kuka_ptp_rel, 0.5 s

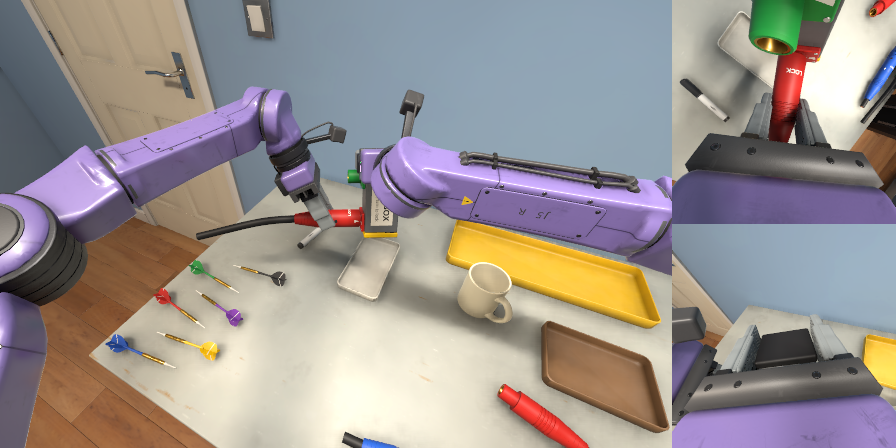R joints 119 39 81 110 22 86 56, 655 -98 295, 92 0 -39, 0 -100 1, 68. L joints 115 16 73 61 109 98 -77, 606 5 196, -14 -42 -90, -99 0 16, 34. Torso joints 576. Base. Camera 180 -2 562, 74 -2 -67, -3 -100 0

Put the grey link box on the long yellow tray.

R: PTP_REL {A1 -0.92, A2 -7.00, A3 2.04, A4 -17.82, A5 20.20, A6 2.22, A7 -16.91}
R: GRIP(58.1)
L: PTP_REL {A1 3.47, A2 8.34, A3 1.12, A4 17.92, A5 -6.69, A6 -18.89, A7 13.16}
L: GRIP(24.2)
